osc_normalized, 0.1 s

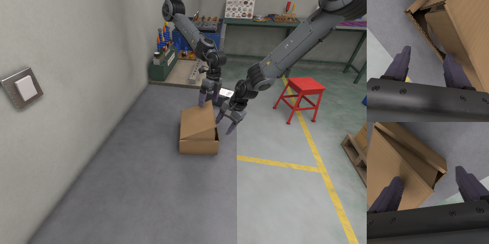R 194 59 143, 14 -1 -99, -99 7 -14, 94. L 270 201 109, 12 -28 -95, -10 -96 27, 60. Base. Camera 892 526 671, -58 -53 -62, -67 74 0

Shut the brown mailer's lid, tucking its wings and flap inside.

[-0.006, 0.008, -0.020, 0.000, 0.000, 0.000, -1.00, -0.005, 0.006, -0.010, 0.000, 0.000, 0.000, -0.27, 0.000, 0.000, 0.000]
